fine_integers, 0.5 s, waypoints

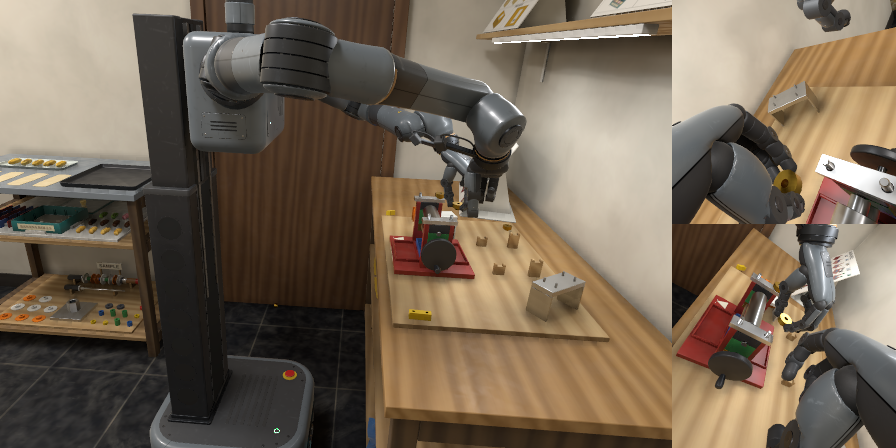R 569 -212 987, 1 1 -100, 26 97 1, 28, tips 18 16 108, 27 77 109, 6 44 75, -13 40 66. L 588 -20 941, 0 -1 -100, -81 58 -1, 18, tips 17 -27 123, 25 -62 124, 6 -61 124, -13 -42 56. Base. Camera 334 -1068 1283, -4 93 -37, 100 6 4
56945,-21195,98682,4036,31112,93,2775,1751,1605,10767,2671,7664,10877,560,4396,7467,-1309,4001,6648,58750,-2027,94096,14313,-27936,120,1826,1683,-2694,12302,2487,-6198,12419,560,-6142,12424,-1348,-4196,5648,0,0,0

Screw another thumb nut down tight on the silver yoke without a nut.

56948,-21191,98682,4036,31108,96,2756,1744,1672,10767,2638,7597,10936,560,4397,7477,-1311,4000,6657,56502,-5616,94402,13649,-28234,64,350,2046,-5826,11093,2386,-4586,11813,560,-4720,11741,-1335,-4200,5639,-4,0,1
